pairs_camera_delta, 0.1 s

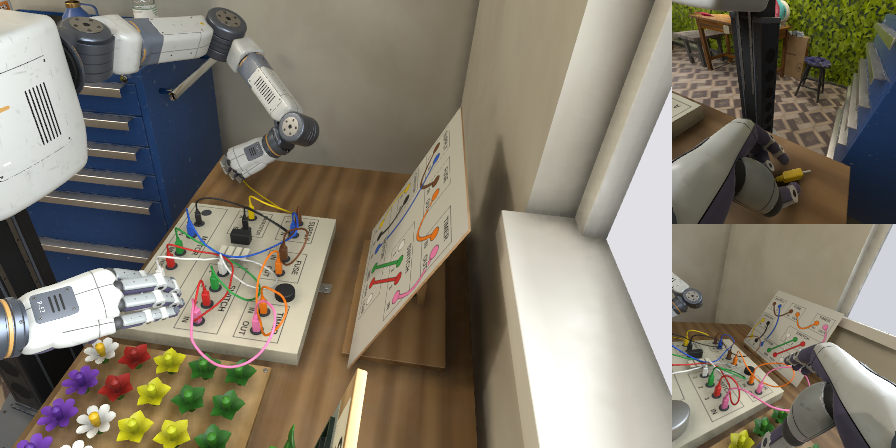R -260 109 639, 21 36 91, 84 -54 2, 96, tips 15 -12 123, 21 106 124, 4 106 125, -13 107 122, -28 104 102. L -249 -142 1262, -38 26 89, 84 -30 45, 14, tips 15 -27 124, 15 -67 125, 7 -43 74, -10 -40 66, -21 -39 59. Base. Camera 661, 2 -80 -60

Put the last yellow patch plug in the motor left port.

R: position x=+0 y=+0 z=+0 thumb thumb_x=+0 thumb_y=+0 thumb_z=+0 index index_x=+0 index_y=+0 index_z=+0 ring ring_x=+0 ring_y=+0 ring_z=+0 | L: position x=+0 y=+3 z=+3 rotation rx=-0.1 ry=+0.1 rz=-0.1 grip=-6 thumb thumb_x=+0 thumb_y=-4 thumb_z=+0 index index_x=+0 index_y=+5 index_z=+0 middle middle_x=+0 middle_y=+0 middle_z=+0 ring ring_x=+0 ring_y=+0 ring_z=+0 little little_x=+0 little_y=+0 little_z=+0
